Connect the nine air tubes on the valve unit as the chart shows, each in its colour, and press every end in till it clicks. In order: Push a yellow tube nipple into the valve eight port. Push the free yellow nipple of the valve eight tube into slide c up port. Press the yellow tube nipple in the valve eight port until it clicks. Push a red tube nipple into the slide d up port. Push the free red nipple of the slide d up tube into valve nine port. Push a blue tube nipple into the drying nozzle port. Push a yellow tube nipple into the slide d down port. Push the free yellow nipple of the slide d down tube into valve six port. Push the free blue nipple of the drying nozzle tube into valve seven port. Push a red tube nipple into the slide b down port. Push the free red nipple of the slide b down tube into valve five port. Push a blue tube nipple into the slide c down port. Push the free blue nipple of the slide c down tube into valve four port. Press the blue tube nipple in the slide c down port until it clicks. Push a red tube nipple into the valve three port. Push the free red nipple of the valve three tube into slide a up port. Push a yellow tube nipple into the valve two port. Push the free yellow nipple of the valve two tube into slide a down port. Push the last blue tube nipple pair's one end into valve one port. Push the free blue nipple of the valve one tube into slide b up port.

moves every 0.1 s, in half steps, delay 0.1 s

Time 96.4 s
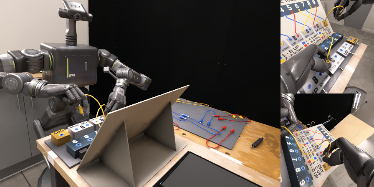C519 R456566387566574485575436513006t516533625i523552625m507557627r490540565l479539559e328546393 L468590436453587482466501594006t515464624i524445625m506442625r490457555l478458551e512575537

hold
L500508504t500481492i498507497m499511494r500500501
L500512504502500500500t501477490i498509496m499513493
L502514502508500502500
L502514498512500506500t500479491m500514493
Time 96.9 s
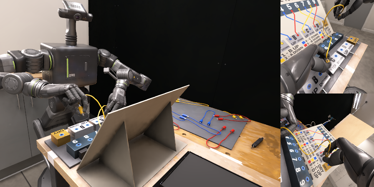C519 R456566387566574485575436513006t516533625i523552625m507557627r490540565l479539559e328546393 L468591436453587482466500594004t516462623i523445624m505442624r490457556l478458551e512575537

L504516500506500512500t499480492r500500499
L506518506496500516500
L504518512486500508500
L500518514482500496500
L494518514486500486500
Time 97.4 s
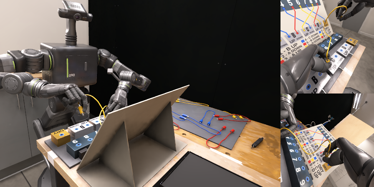C519 R455566387566574485575436513006t516533625i523552625m507557627r490540565l479539559e328546393 L469592436447582479466502594004t517463623i524445624m506442624r490457556l478458551e511577539

L488518510496498480500t497479491m499513494
L488516502508498478500
L488516496518500482500
L494514492524500494500
L500510492526500504500
